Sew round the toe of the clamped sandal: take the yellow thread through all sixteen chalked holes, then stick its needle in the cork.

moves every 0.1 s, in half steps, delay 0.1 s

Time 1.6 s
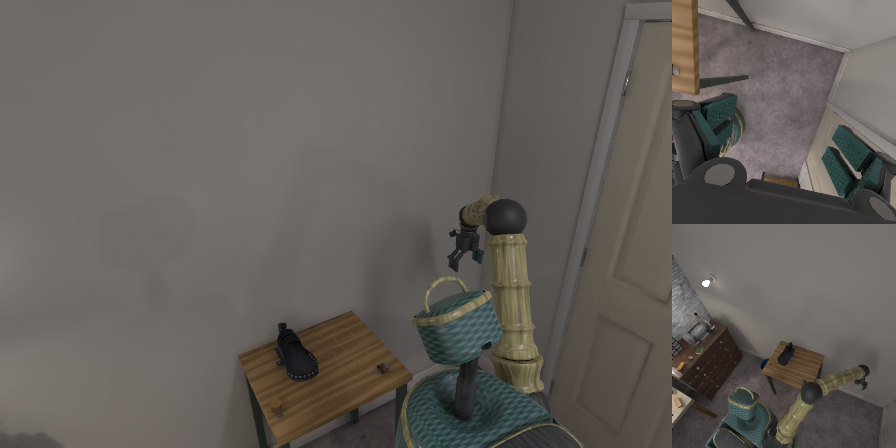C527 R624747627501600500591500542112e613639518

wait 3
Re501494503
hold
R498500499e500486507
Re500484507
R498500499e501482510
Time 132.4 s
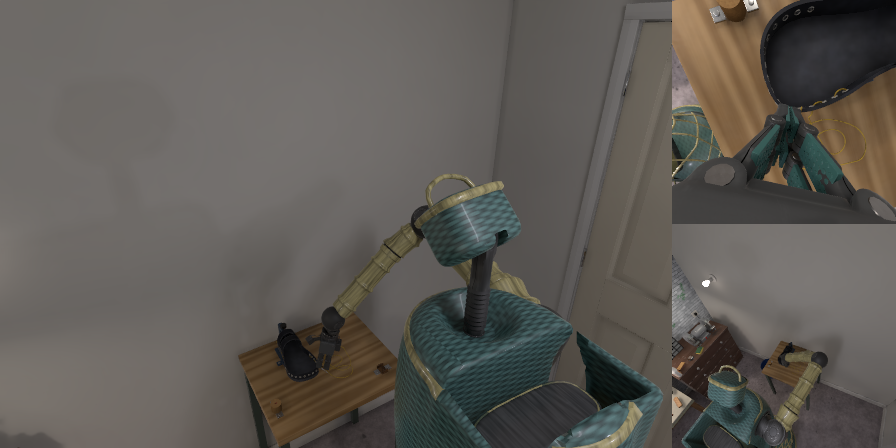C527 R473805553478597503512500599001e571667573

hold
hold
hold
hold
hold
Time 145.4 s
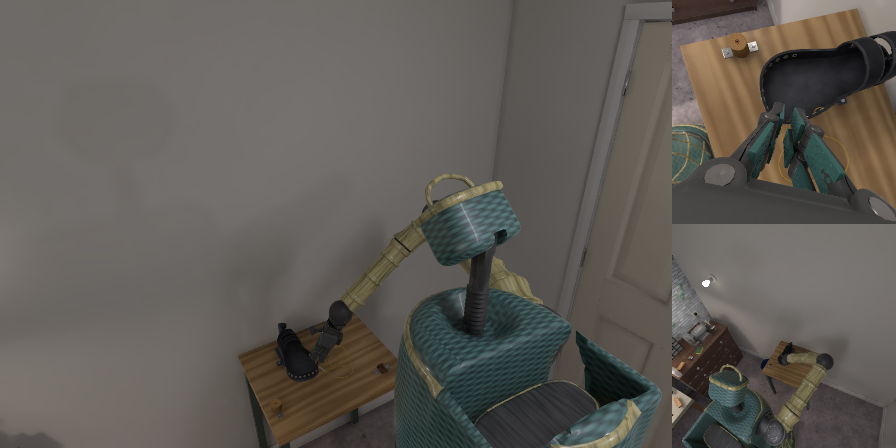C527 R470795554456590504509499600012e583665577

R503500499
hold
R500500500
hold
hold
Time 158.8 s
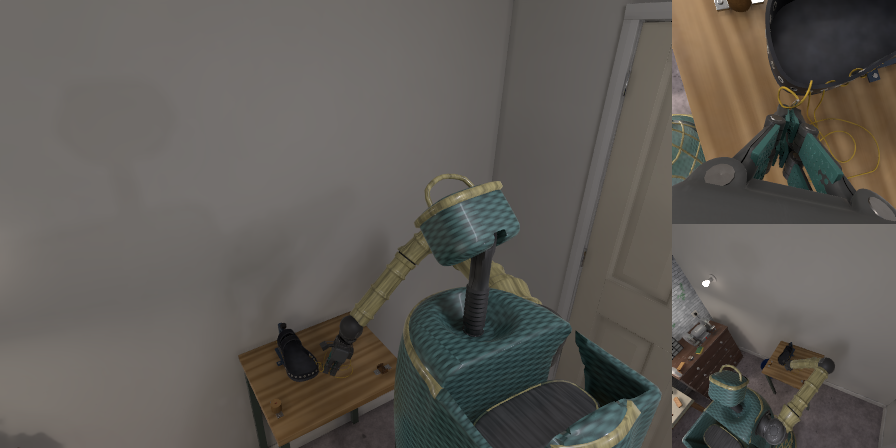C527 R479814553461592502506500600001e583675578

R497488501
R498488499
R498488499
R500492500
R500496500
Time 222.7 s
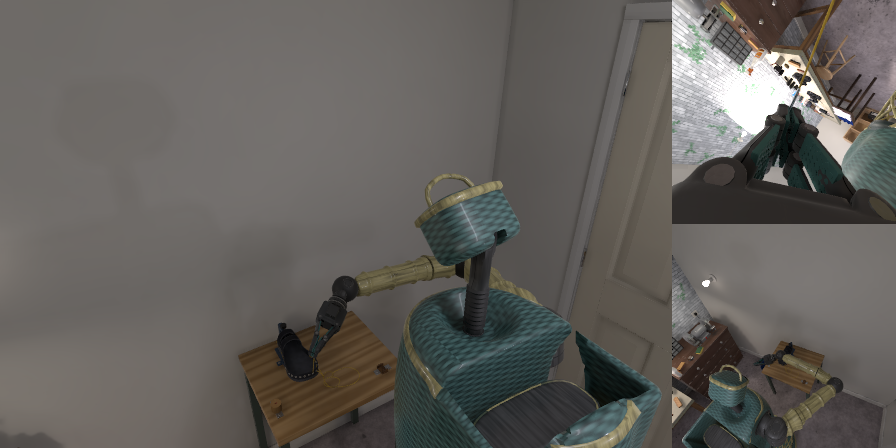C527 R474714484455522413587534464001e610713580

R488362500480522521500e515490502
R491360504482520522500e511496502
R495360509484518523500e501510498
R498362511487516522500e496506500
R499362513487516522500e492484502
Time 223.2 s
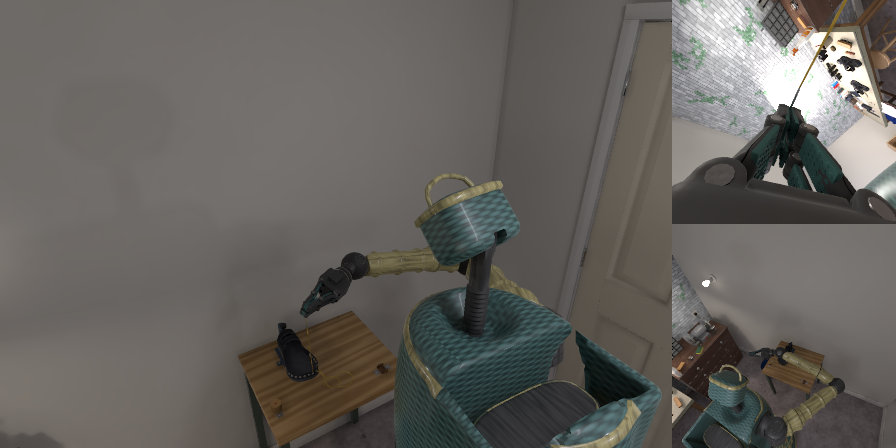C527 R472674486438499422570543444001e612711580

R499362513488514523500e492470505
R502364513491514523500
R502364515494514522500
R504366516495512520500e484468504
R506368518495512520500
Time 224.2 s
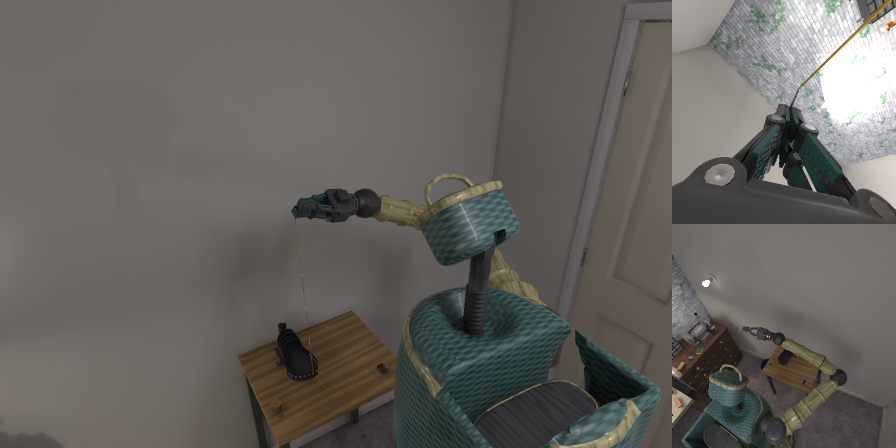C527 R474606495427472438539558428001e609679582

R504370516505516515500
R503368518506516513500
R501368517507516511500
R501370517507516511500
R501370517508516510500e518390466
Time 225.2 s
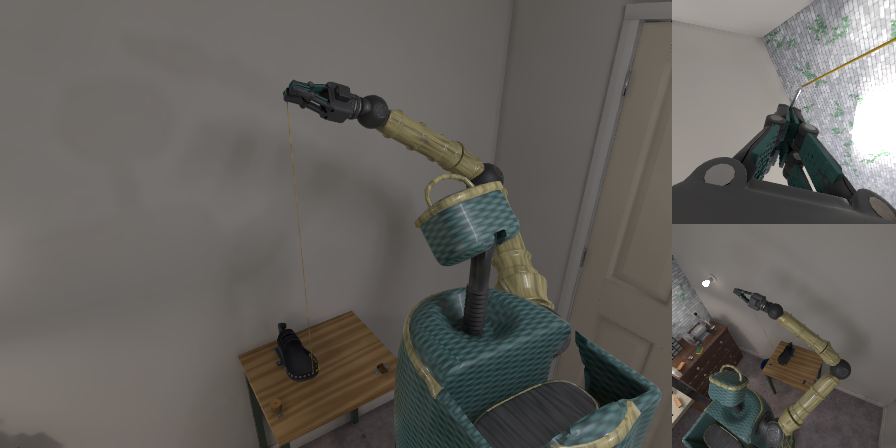C527 R474535507416467456507573432001e614626567

R496414518507512504500
R498436511505510503500
R496458507503506502500
R498476503
R496490502
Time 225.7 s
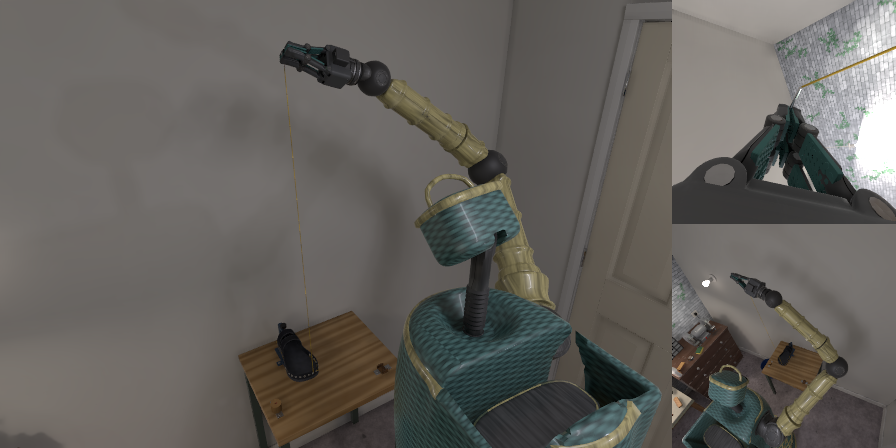C527 R473523510414467460502575434001e612616561

R497498501
hold
hold
R501516503505502499500e512502503
R499540509509502494500
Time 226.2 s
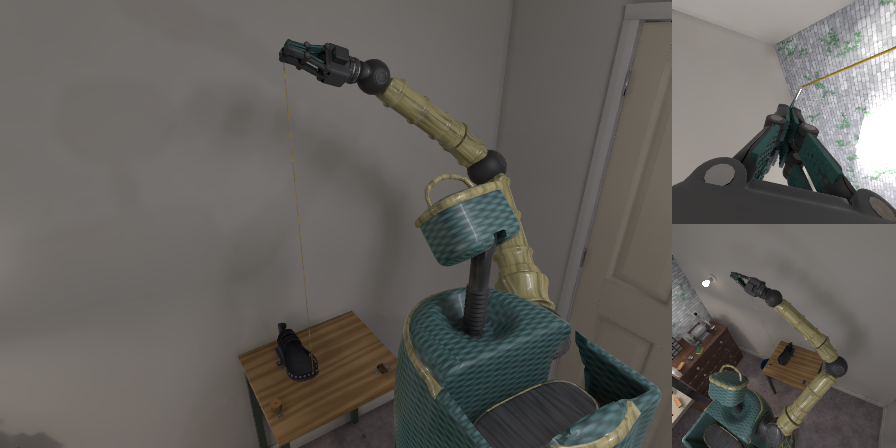C527 R473524510414468461502576435001e613616561

R499576518516504486500
R498610527522506479500
R496630530527508474500e544524513
R493636531530512469500e551508501
R495634527531516468500e557490488
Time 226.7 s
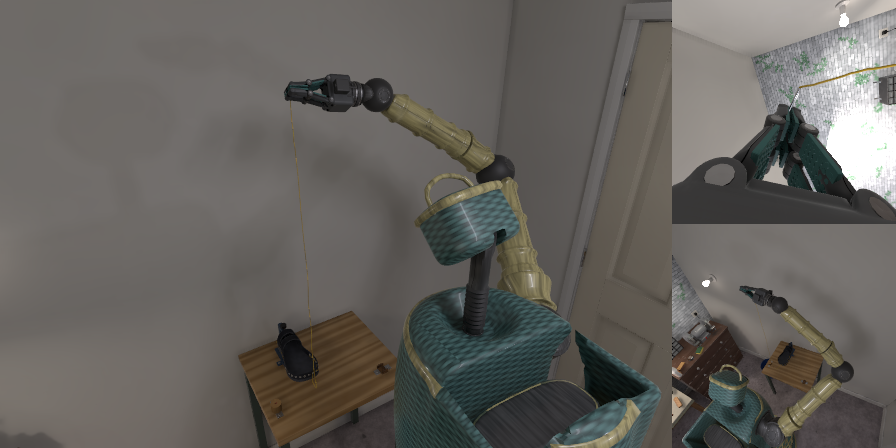C527 R472556518407496464515587453001e623622565

R496632526529518468500e560476478
R500632531524522468500
R507632535520526468500
R512632538511530470500
R515626537504530474500
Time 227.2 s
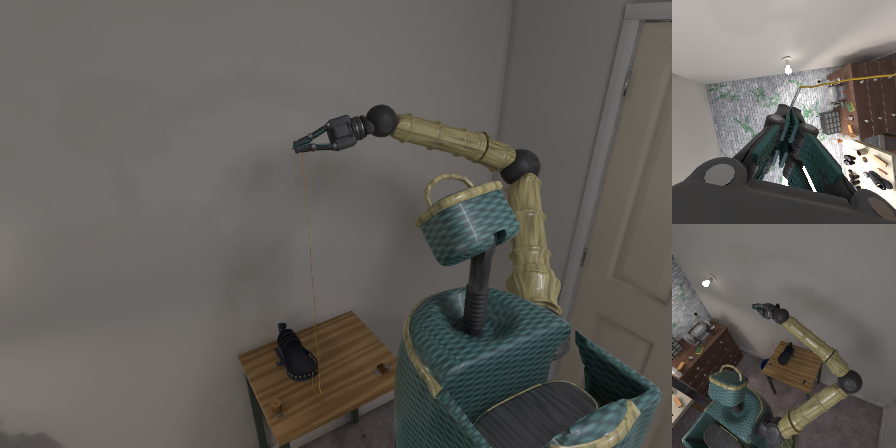C527 R473589526404524484529588463001e640615557

R513622541498532480500
R510622548492534483500e542444442
R507618554484536488500e531442442
R507614554477536491500
R509612555475536494500
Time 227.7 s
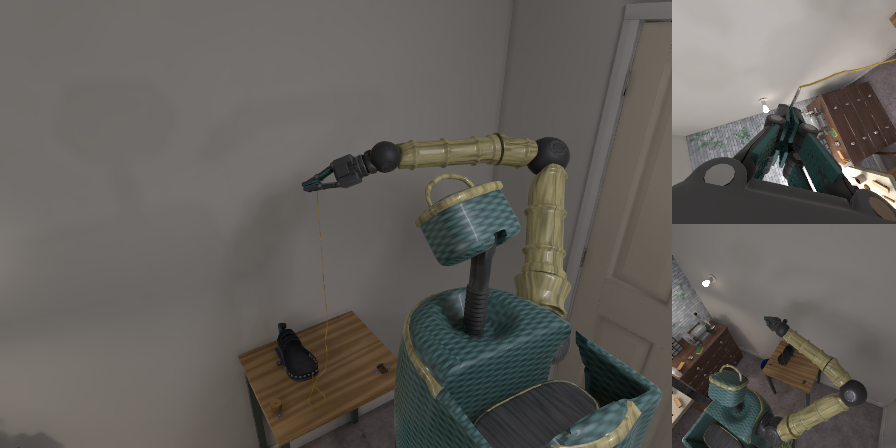C527 R477621539407537509526580446001e650602544

R511612556474538496500e495482485
R513612555476540497500e489516519
R516612559478540498500e485536540
R518616560482542499500e479548550
R519620558487546499500
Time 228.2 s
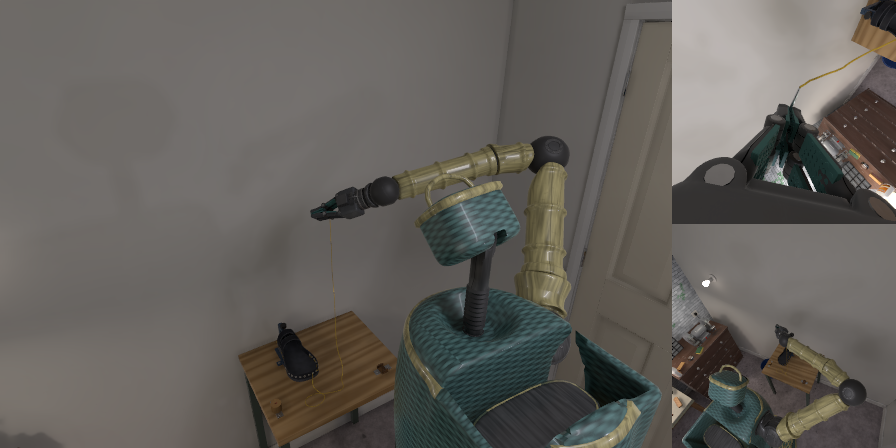C527 R482652555416543534504566425001e648606549

R518622555493550500500
R514622553497552501500
R510628546499554502500
R504630535499554502500
R496634521495552504500e374548545
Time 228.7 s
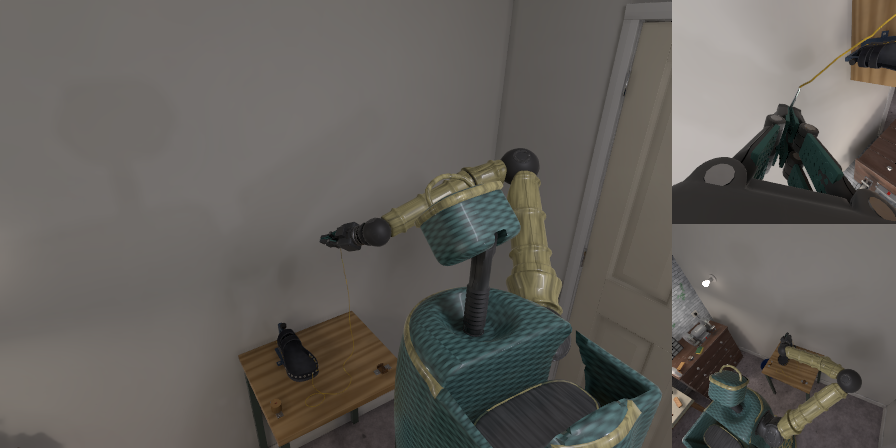C527 R486689569442543569464562431001e629618561

R490634508489548503500e372556542
R483630494482542503500e378564536
R475626480472536504500
R469624470461530502500
R467622466452524501500
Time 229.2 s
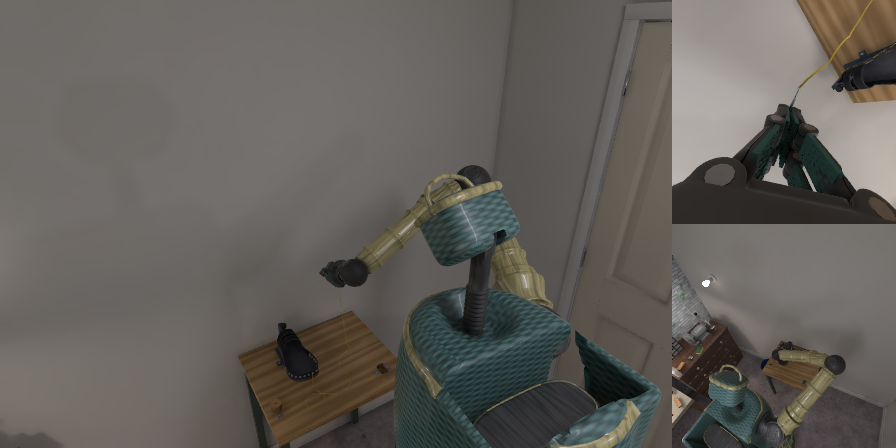C527 R481719566464557574441547435001e600635571

R470618465446522500500
R473612467444518499500
R477608472445518495500
R478606470446518493500e480592521
R478606470447520491500e478594517
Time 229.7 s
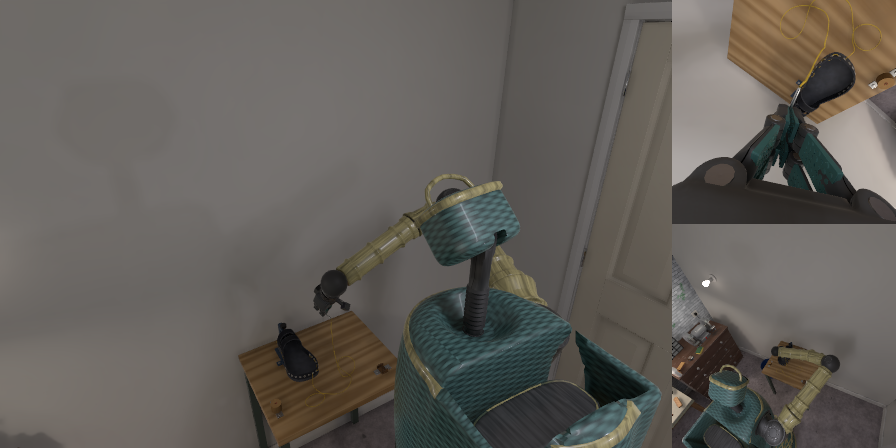C527 R474750558478587543428516432001e591658577

R478606470448524489500e474594512
R479608469450526486500e464598506
R479614466452526483500e453606500
R471618471456528480500e446606493
R466618479461528479500e438608483
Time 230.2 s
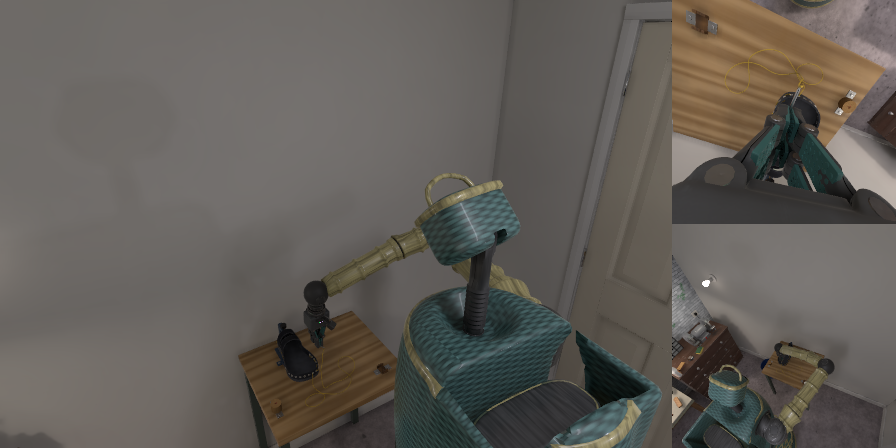C527 R467783549500600499413500451001e579685578

R457598497474520484500e438586479
R448572520490510494500e444560477
R452554529
R464548525
R480542518
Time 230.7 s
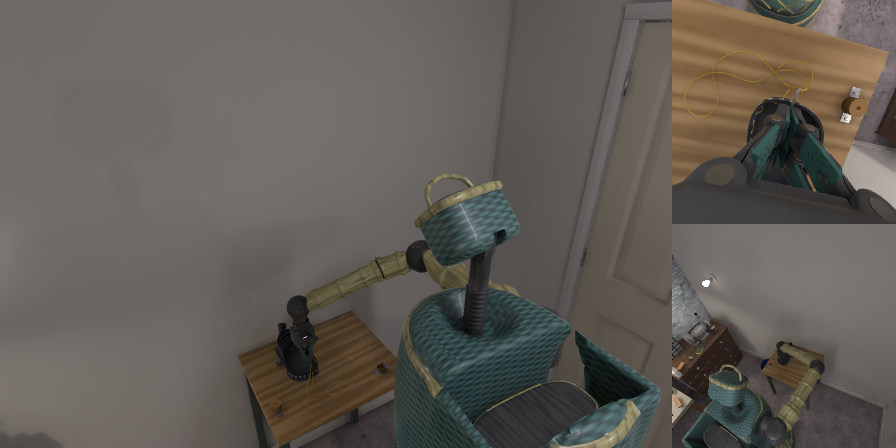C527 R456800553506599490410501457001e566702572

R492538509501500503500
R498528503
R502516501
hold
R500502500
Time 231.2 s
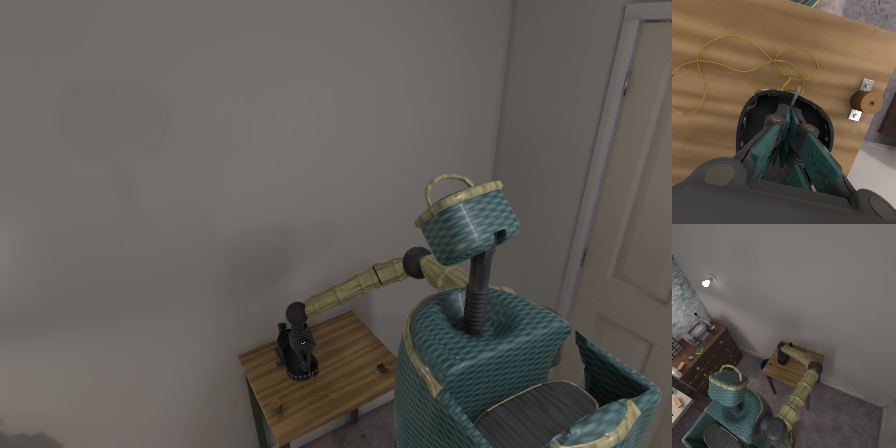C527 R455807554505599490410500457001e564706571

hold
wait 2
R499504497
R499508497501500498500
R500510500
R499508502
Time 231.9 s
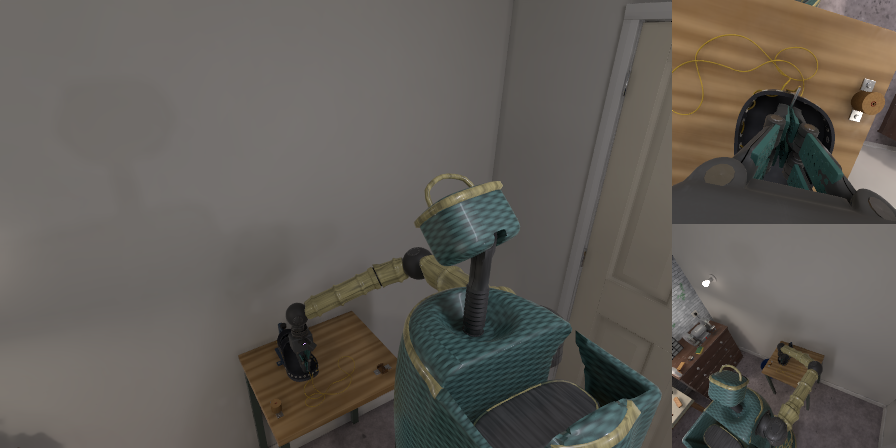C527 R455808554505599491410501457001e563707571

hold
R500502500500500500510
R500502500500500500506
hold
hold
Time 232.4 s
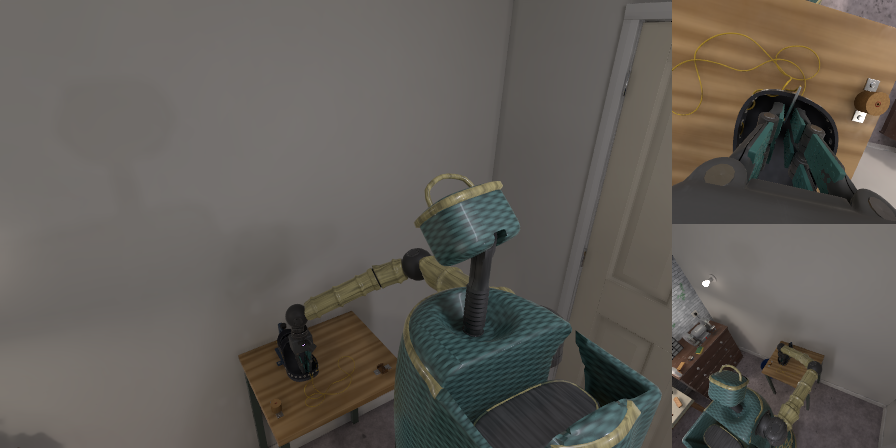C527 R455809554505599491410501457012e563707571

R499496497
R499490497496500500500
R499480497490500497500
R503468495484500492500
R506458490477500488500
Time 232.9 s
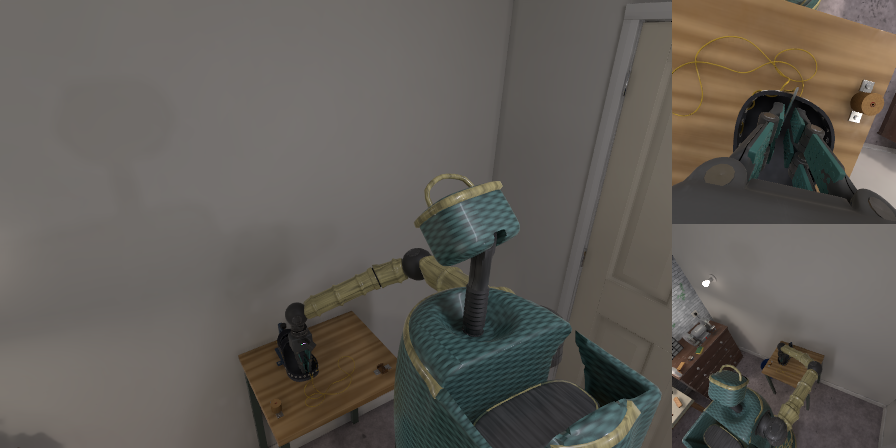C527 R455806554507599486410501457012e563707571

R509464482469500486500
R510476476465500484500
R511486474465500484500
R512490472465500484500
R512496472465500484500
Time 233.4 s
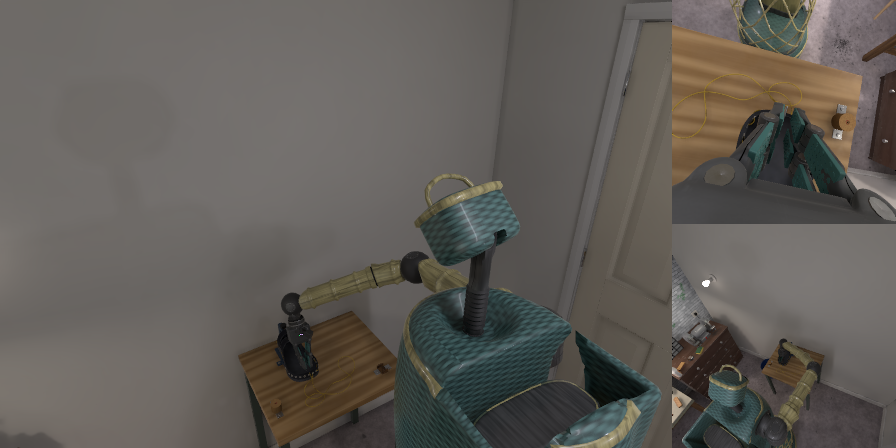C527 R458799547521587456409500458012e561712568

R511498474469500486500
R510502480477500488500
R506502487485500493500
hold
R502500497498500499500
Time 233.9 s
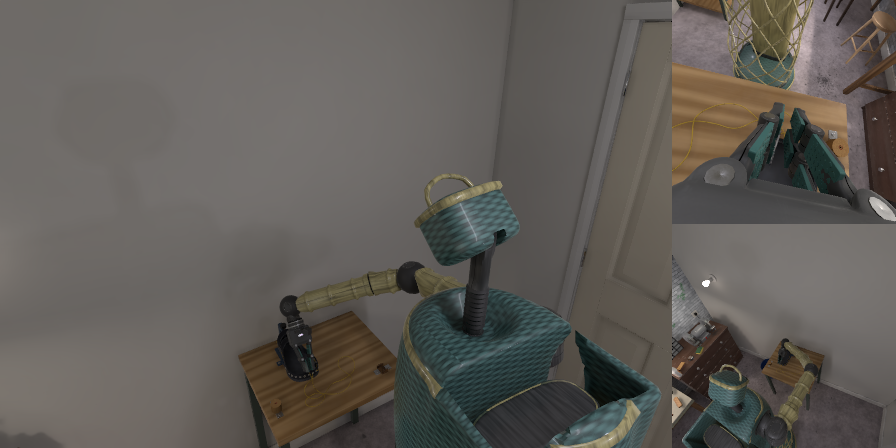C527 R460799543528576441409500458012e558719566

hold
hold
hold
R501502498
R503506495500502500500
R503508495
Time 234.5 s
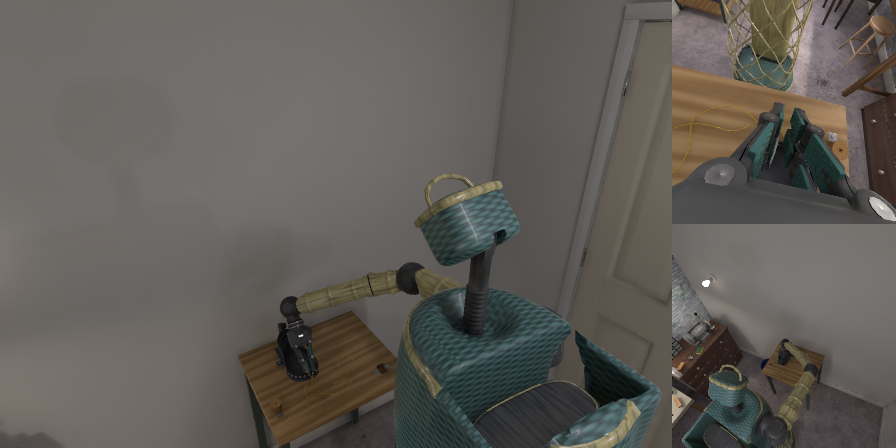C527 R461800542528575440409500458012e559719566

R503508495
R500506496
hold
hold
R500498500500502500488
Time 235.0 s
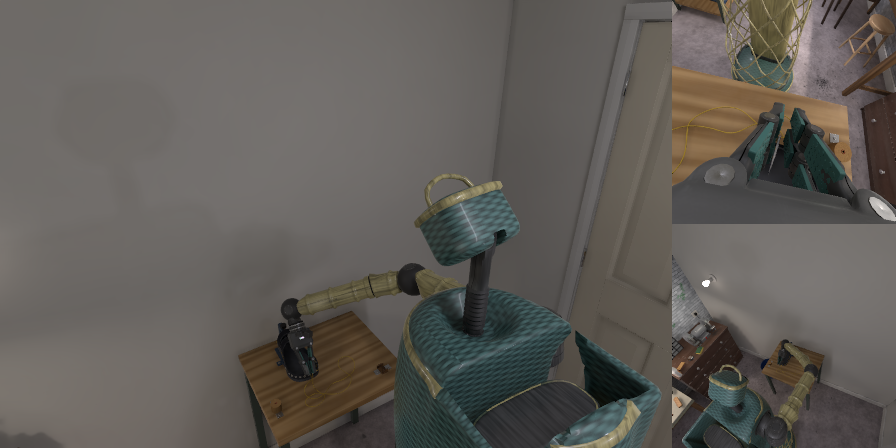C527 R461801542527575440409500459012e559720566

hold
hold
hold
hold
hold
R501496494504500500500
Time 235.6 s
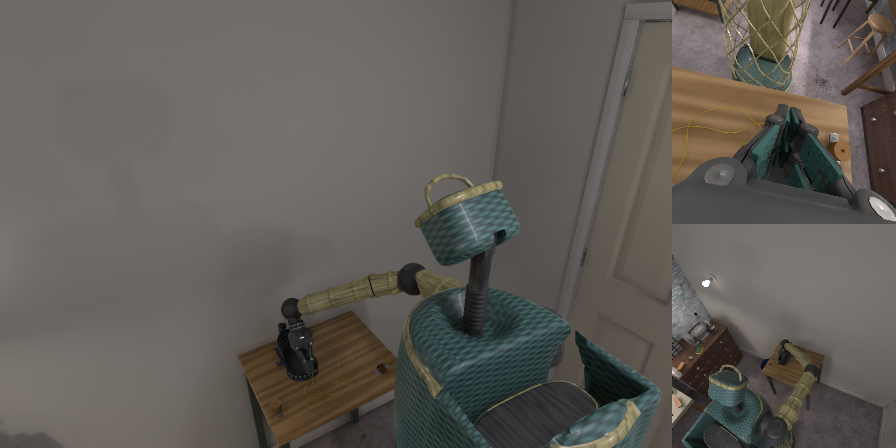C527 R461800542527575440409500459001e559720566

R503492490510500503500
R508486484515498507500
R512482477520498510500
R517482468522498511500e533468522
R519484460520498510500e531472519
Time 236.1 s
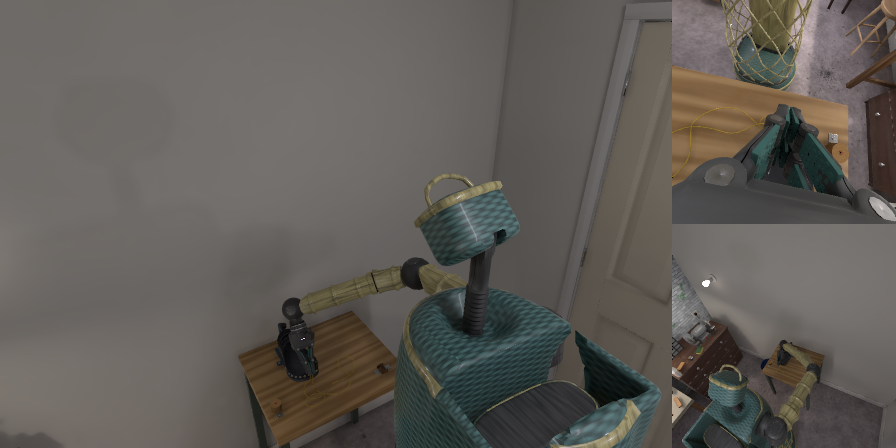C527 R463797537522585452409500458001e565713570

R521494454515498507500e525482513
R520504456510500503500
R512516472503500502500
R505520491
R500518500
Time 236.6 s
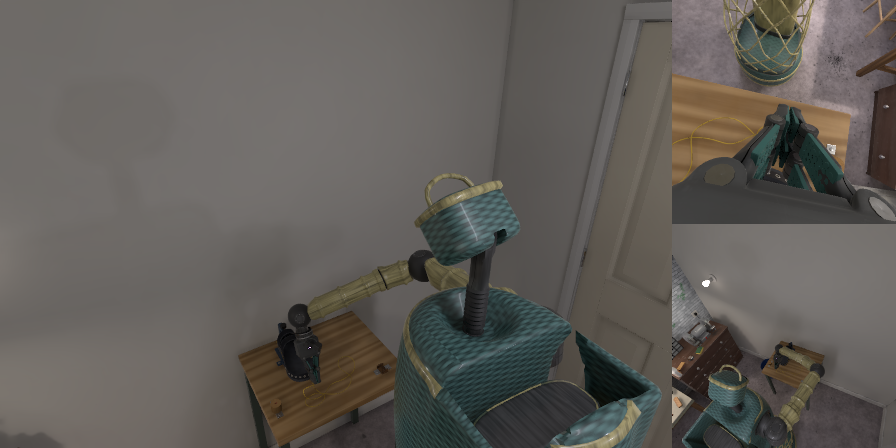C527 R467798528519589460410500457001e569711572

R499510502
R500504500
hold
hold
hold
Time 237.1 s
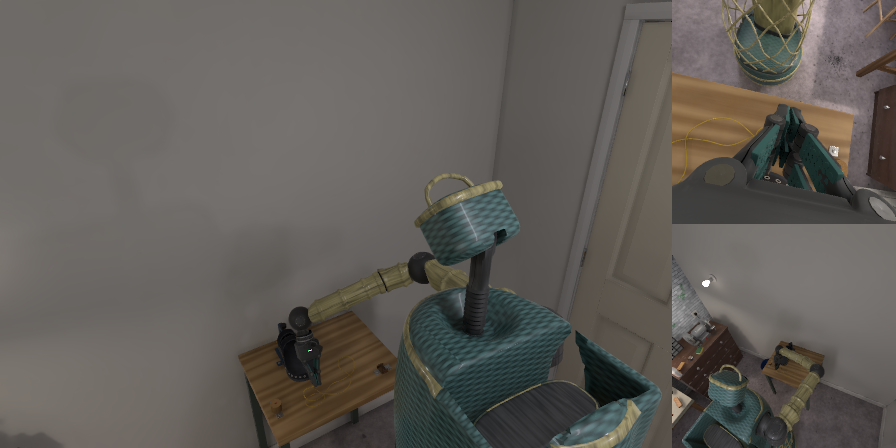C527 R467800528519589459410500457001e569712572

R498500499
hold
hold
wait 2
R500502500502500501500
R498504499506500501500
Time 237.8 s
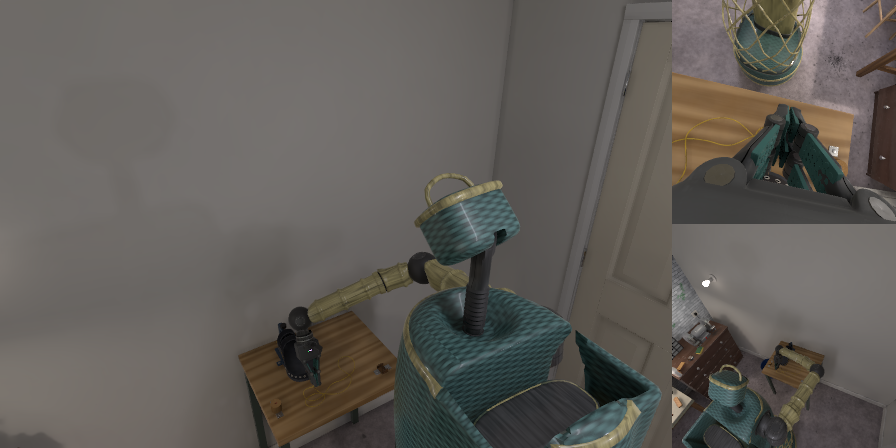C527 R467801528519589460410500457001e569712572

R497506501510500503500
R497508501513500506500
R498510503512500507500
R498510503512500507500
R500510504513500506500
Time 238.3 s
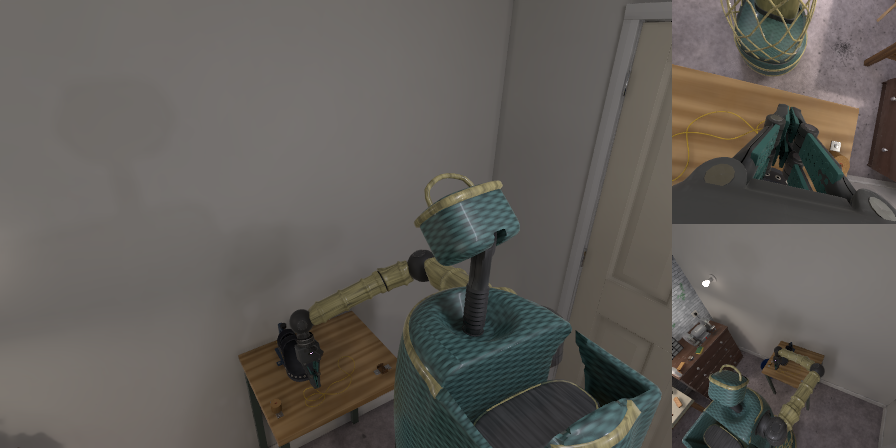C527 R466803529515594469410500457001e569710572

R499508506511500505500
R497506505510500503500
R495506509507500504500
R495506509505500503500
R497504510505500503500
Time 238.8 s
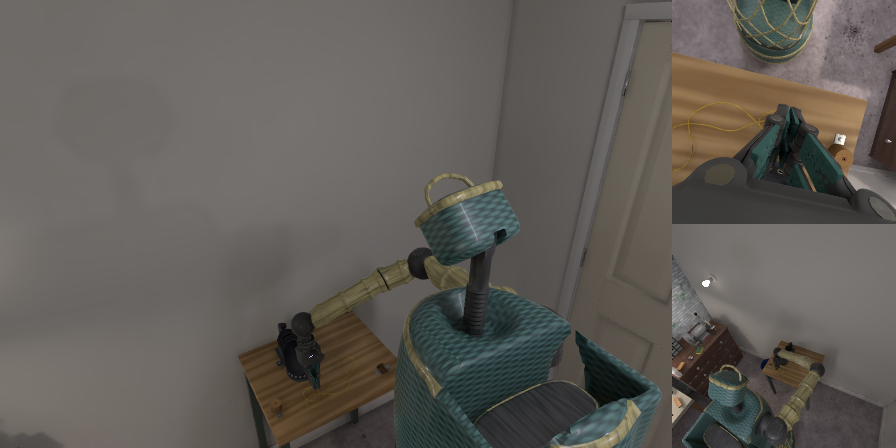C527 R466805531511597477410500457001e569708573

R497502510
R497502510
R495502509
R495500509
R495500509
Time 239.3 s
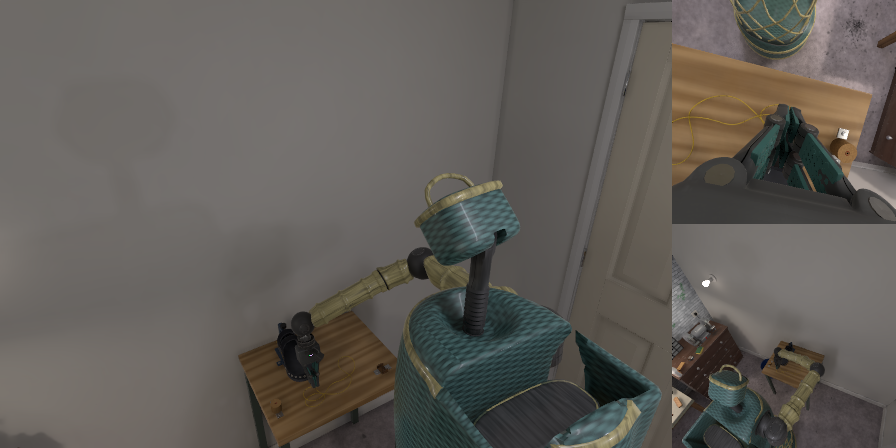C527 R464806533511597478410500457001e568708572

R497500510
R497502510
R497502510
R495500509
R495500509
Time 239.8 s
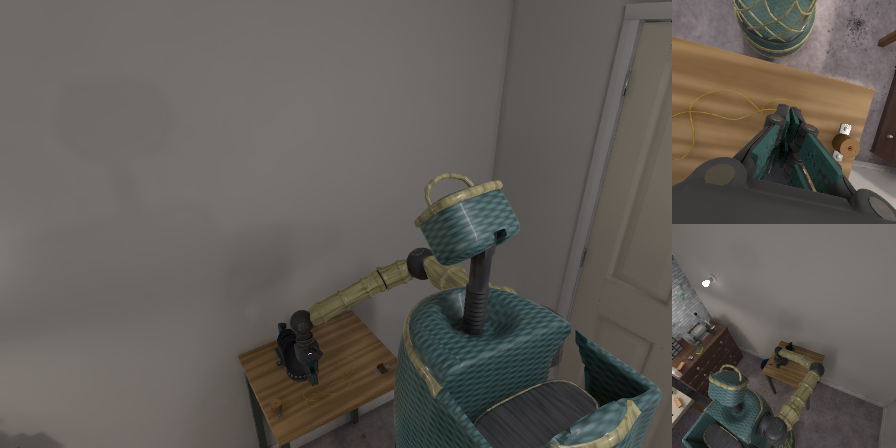C527 R463806536511597478410500457001e568708572

R496500507
R498500503
R499500502
hold
hold
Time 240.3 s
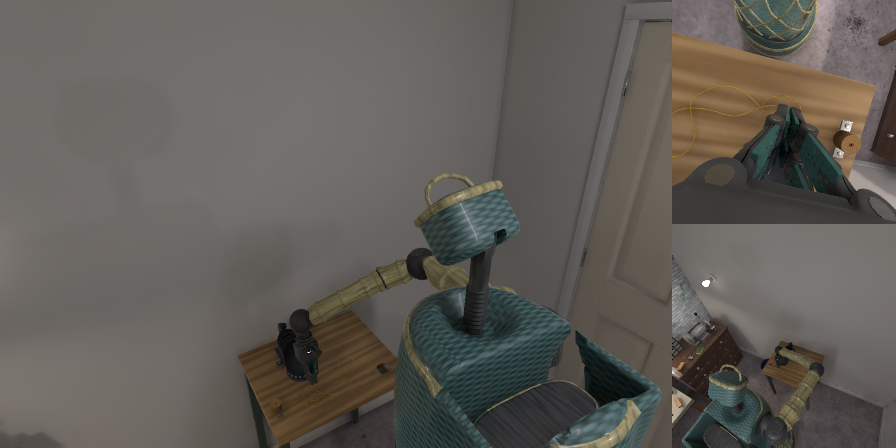C527 R463806537511597478410500457001e567708572

hold
R500500500501500498510
R500500500501500498506
hold
hold
